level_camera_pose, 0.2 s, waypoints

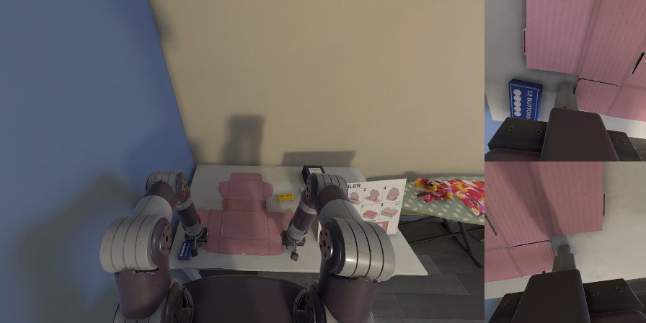R 224 858 309, 0 100 0, 100 0 -3, 0. L -204 858 325, 0 100 1, 100 0 -3, 0. Base. Camera 1650, 0 69 73, 100 0 0
R556714327500600500600500497000 L449714331500600501600500497000 B500500500

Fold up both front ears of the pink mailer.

R554715327 L451715331500600501600500497000
